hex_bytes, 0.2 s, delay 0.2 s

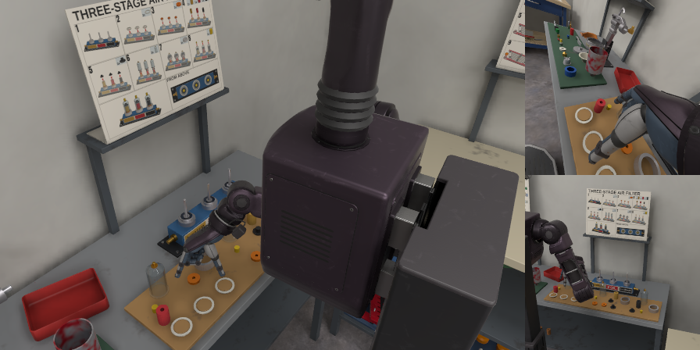R -129 719 628, 1 95 -31, -100 -1 -7, 61, tips 13 -11 103, 13 89 104, 5 36 62, -8 34 56, -18 33 50. Base. Camera 852, 1 58 82, 100 -2 0

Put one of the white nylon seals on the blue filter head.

78B7F796E80F8037D673B8017FB8038007EA802800800800800800800800800800800800800
